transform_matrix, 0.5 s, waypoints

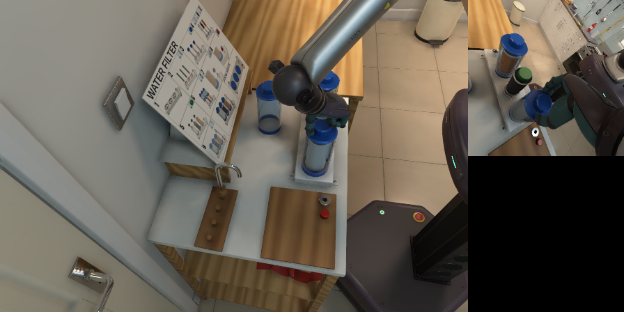R 431 -3 217, 0 0 -100, -77 -64 0, 54, tips 15 12 124, 24 81 125, 7 81 125, -10 41 63, -21 39 57. Base. Camera 484 546 868, 19 -54 -82, -98 -20 -9
matrix: 0.635 -0.772 -0.004 0.431 -0.772 -0.635 0.004 -0.003 -0.006 0.000 -1.000 0.217; gripper: 0.054; thumb: 0.015 0.012 0.124; index: 0.024 0.081 0.125; middle: 0.007 0.081 0.125; ring: -0.010 0.041 0.063; little: -0.021 0.039 0.057
base: 0.000 0.000 0.000

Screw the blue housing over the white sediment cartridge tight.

matrix: 0.958 0.285 -0.001 0.430 0.285 -0.958 -0.004 -0.003 -0.002 0.004 -1.000 0.218; index: 0.024 0.082 0.125; ring: -0.010 0.041 0.064; little: -0.021 0.039 0.059
base: 0.000 -0.001 0.000
